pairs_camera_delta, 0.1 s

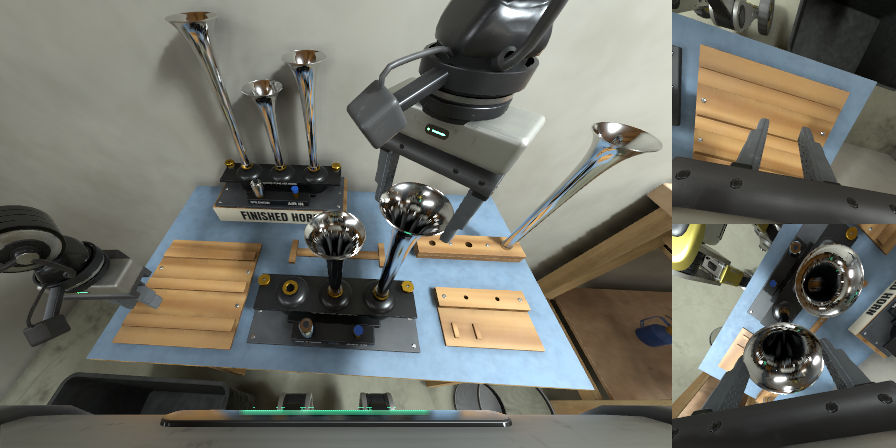R 93 -17 264, 0 62 78, -73 -54 43, 79. L -365 145 421, 0 62 79, -100 2 -1, 36. Base. Head 0 52. Camera 518, 0 -62 -78

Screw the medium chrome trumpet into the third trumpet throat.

R: position x=+0 y=+0 z=+1 rotation rx=+0.0 ry=+18.7 rz=+22.7 grip=-4 | L: position x=+0 y=+0 z=+0 | base forward=+0 left=+0 turn_left=+0.0
